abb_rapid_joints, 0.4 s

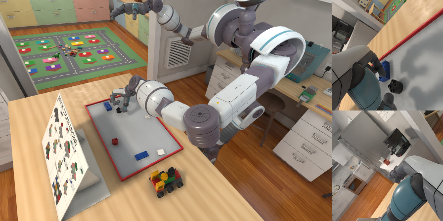R joints 17 59 32 127 -108 51 -91, 628 -411 457, 53 81 -25, 82 -57 -9, 119, tips 21 -14 152, 30 130 154, 6 130 155. L joints 96 27 -98 101 34 -50 32, 733 -87 39, 32 15 -94, -55 83 -6, 27, tips 24 -25 133, 25 -91 135, 9 -54 93. Torso joints 487. Base. Camera 766 741 783, -29 -68 -67, -95 30 10
T_ROB_R: MoveAbsJ [16.7,59.5,31.6,127.1,-108.2,51.3,-90.5], vmax, fine, tool0;
T_ROB_R: g_MoveTo 119.0;
T_ROB_R: Set_thumb [21.3,-13.6,151.9];
T_ROB_R: Set_index [29.9,129.6,153.6];
T_ROB_R: Set_middle [5.8,130.3,154.5];
T_ROB_L: MoveAbsJ [96.2,27.2,-97.6,100.9,34.4,-50.0,31.6], vmax, fine, tool0;
T_ROB_L: g_MoveTo 26.5;
T_ROB_L: Set_thumb [23.7,-25.4,133.4];
T_ROB_L: Set_index [24.7,-90.7,135.2];
T_ROB_L: Set_middle [8.8,-54.0,92.9];
Set_torso [486.5];
Set_base [0.0,0.0,0.0];

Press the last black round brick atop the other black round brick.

T_ROB_R: MoveAbsJ [16.6,59.5,31.6,127.1,-108.2,51.3,-90.5], vmax, fine, tool0;
T_ROB_R: Set_thumb [21.2,-13.5,151.9];
T_ROB_L: MoveAbsJ [93.9,26.8,-97.8,99.3,32.2,-48.6,31.6], vmax, fine, tool0;
T_ROB_L: g_MoveTo 18.2;
T_ROB_L: Set_thumb [23.7,-30.4,133.4];
T_ROB_L: Set_index [24.8,-83.8,135.2];
T_ROB_L: Set_middle [8.8,-54.1,92.3];
Set_base [-0.1,0.0,0.0];
